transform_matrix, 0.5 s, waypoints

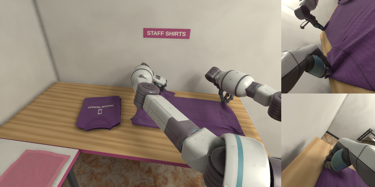R 924 134 826, 6 -3 -100, 17 -98 4, 0, tips 20 51 153, 30 60 154, 6 63 154. L 920 612 830, 43 -1 -90, -14 99 -8, 0, tips 21 -53 153, 30 -69 157, 6 -53 150. Base. Camera -284 340 1573, 79 30 -54, 34 -94 -2
right matrix: 0.983 0.172 0.059 0.924 0.174 -0.984 -0.026 0.134 0.053 0.035 -0.998 0.826; gripper: 0.000; thumb: 0.020 0.051 0.153; index: 0.030 0.060 0.154; middle: 0.006 0.063 0.154
left matrix: -0.891 -0.143 0.432 0.920 -0.164 0.986 -0.012 0.612 -0.424 -0.082 -0.902 0.830; gripper: 0.000; thumb: 0.021 -0.053 0.153; index: 0.030 -0.069 0.157; middle: 0.006 -0.053 0.150
base: 0.000 0.000 0.000

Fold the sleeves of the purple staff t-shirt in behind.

right matrix: 0.972 0.170 0.163 0.909 0.173 -0.985 -0.005 0.131 0.160 0.033 -0.987 0.863; thumb: 0.026 0.084 0.138; index: 0.029 0.040 0.144; middle: 0.006 0.053 0.148
left matrix: -0.855 -0.149 0.496 0.891 -0.155 0.987 0.030 0.608 -0.494 -0.052 -0.868 0.905; thumb: 0.023 -0.070 0.147; index: 0.029 -0.049 0.150; middle: 0.007 -0.055 0.152
